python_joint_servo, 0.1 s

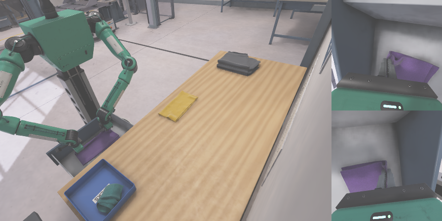R joints 53 52 -109 93 78 -61 -45, 351 -341 693, -38 0 -93, -93 0 38, 4. L joints 56 -3 -114 70 86 -64 -13, 350 -108 693, -38 -1 -93, 93 1 -38, 3. Torso joints 747. Base. Camera 1349 -467 1646, -52 53 -67, 77 63 -10
right.servo_j([0.933, 0.915, -1.895, 1.630, 1.359, -1.061, -0.779])
right.gripper.move(0.004)
left.servo_j([0.970, -0.047, -1.987, 1.217, 1.497, -1.111, -0.234])
left.gripper.move(0.003)
torso.move(0.747)
base.move(0.000, 0.000, 0.000)

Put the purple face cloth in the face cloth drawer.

right.servo_j([0.919, 0.917, -1.902, 1.633, 1.377, -1.069, -0.785])
right.gripper.move(0.000)
left.servo_j([0.953, -0.043, -1.987, 1.225, 1.516, -1.110, -0.242])
left.gripper.move(0.000)
torso.move(0.749)
